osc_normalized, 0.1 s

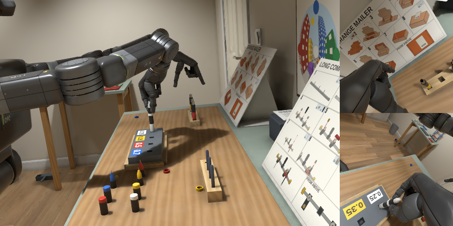R 496 99 121, 0 -1 -100, -49 87 -1, 4, tips 15 32 124, 16 58 126, 6 44 72, -10 40 64, -21 40 58. L 644 418 139, 0 0 -100, -100 0 0, 71, tips 16 12 123, 16 -104 124, 6 -44 74, -10 -40 66, -22 -39 60. Base. Camera 581 -996 371, -2 97 -24, 100 0 -10

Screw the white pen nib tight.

[0.001, -0.003, 0.001, 0.007, -0.008, -0.301, 1.00, 0.000, 0.010, -0.003, 0.001, -0.012, -0.002, 0.000, 0.001, -0.010, 0.000, 0.000, -0.010, 0.000, 0.000, 0.000, 0.000, -0.004, 0.002, 0.000, 0.000, 0.000, -0.49, 0.000, 0.000, 0.000, 0.000, 0.000, 0.000, 0.000, 0.000, 0.000, 0.000, 0.000, 0.000, 0.000, 0.000, 0.000, 0.000, 0.000, 0.000]
